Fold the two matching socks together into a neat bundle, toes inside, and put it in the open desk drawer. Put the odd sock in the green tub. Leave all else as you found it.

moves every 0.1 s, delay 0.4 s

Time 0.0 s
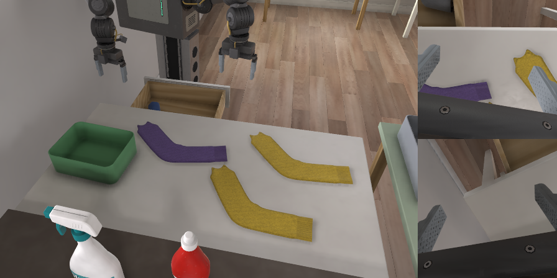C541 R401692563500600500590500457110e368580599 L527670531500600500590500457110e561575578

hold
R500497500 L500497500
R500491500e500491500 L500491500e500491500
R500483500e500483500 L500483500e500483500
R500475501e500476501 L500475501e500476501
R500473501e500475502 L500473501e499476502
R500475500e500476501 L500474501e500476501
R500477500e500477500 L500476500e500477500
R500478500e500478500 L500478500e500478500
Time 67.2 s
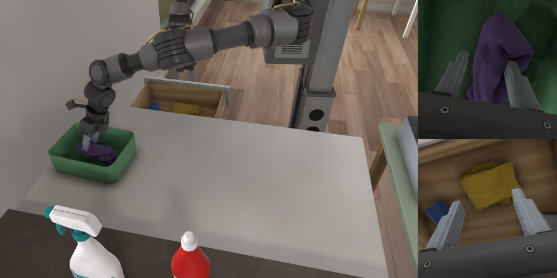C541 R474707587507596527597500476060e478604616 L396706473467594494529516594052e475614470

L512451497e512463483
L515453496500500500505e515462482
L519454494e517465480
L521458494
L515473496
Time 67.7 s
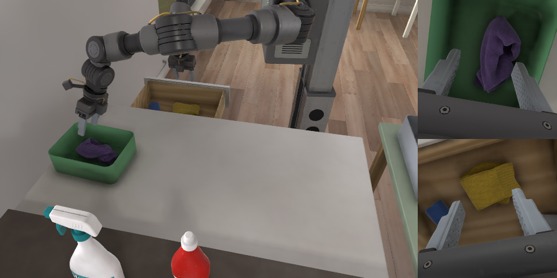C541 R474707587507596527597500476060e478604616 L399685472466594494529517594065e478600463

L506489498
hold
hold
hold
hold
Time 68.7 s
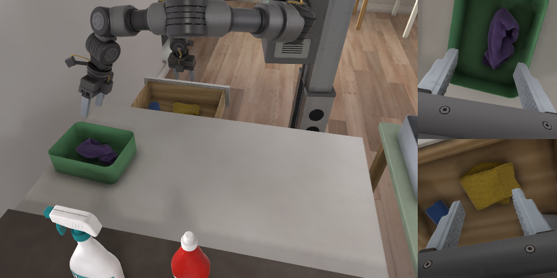C541 R474707587507596527597500476060e478604616 L407666469466594494529517594070e486585453

hold
hold
hold
hold
hold
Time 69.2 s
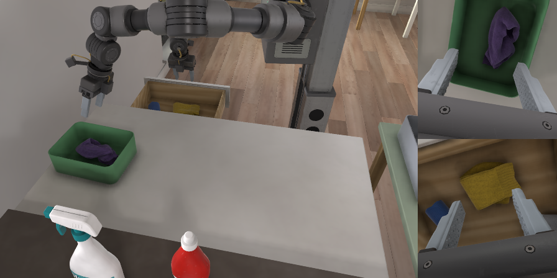C541 R474707587507596527597500476060e478604616 L407666469466594494529517594070e486584453

hold
hold
hold
hold
hold
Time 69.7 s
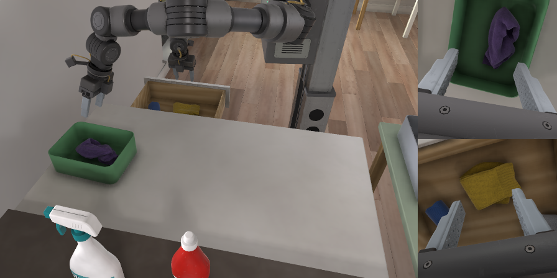C541 R474707587507596527597500476060e478604616 L407666469466594494529517594070e486584453

done
